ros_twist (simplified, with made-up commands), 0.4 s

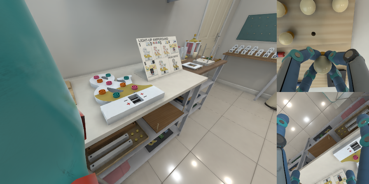R 350 47 383, 0 0 -100, 0 100 0, 126, tips 0 -73 123, 72 0 123, 0 72 123, -72 0 123. L 37 726 93, 0 0 -100, 78 63 0, 13, tips 0 13 121, 13 0 121, 0 -14 121, -13 0 121. Base. Head 52 34. Camera 130 69 319, 51 65 -57, 78 -62 0

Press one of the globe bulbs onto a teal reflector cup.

right_twist: {linear: {x: 0.000, y: 0.000, z: 0.000}, angular: {x: 0.00, y: 0.00, z: 0.00}}
right_gripper: {position: 0.126}
right_thumb: {thumb_x: 0.000, thumb_y: 0.000, thumb_z: 0.000}
right_index: {index_x: 0.000, index_y: 0.000, index_z: 0.000}
right_middle: {middle_x: 0.000, middle_y: 0.000, middle_z: 0.000}
right_ring: {ring_x: 0.000, ring_y: 0.000, ring_z: 0.000}
left_twist: {linear: {x: 0.150, y: -0.181, z: 0.025}, angular: {x: 0.01, y: 0.00, z: 0.00}}
left_gripper: {position: 0.000}
left_thumb: {thumb_x: 0.000, thumb_y: 0.000, thumb_z: 0.000}
left_index: {index_x: 0.000, index_y: 0.000, index_z: 0.000}
left_middle: {middle_x: 0.000, middle_y: 0.000, middle_z: 0.000}
left_ring: {ring_x: 0.000, ring_y: 0.000, ring_z: 0.000}
cmd_vel: {linear: {x: 0.000, y: 0.000}, angular: {z: 0.000}}
head: {pan: 0.00, tilt: 0.00}
